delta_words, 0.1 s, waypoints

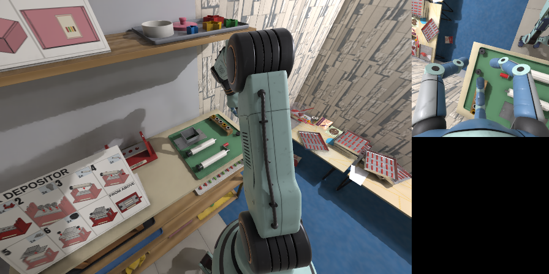R 192 476 591, 50 86 -9, -83 45 -33, 44, tips 0 -33 147, 25 14 147, -25 14 147. Base. Camera 1543, 0 73 69, 100 0 0

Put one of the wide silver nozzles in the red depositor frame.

R left 27 down 32 away 36 tipaway 7 cw 16 tipleft 12 close 7t500503500i501500500m499500500 B500500500
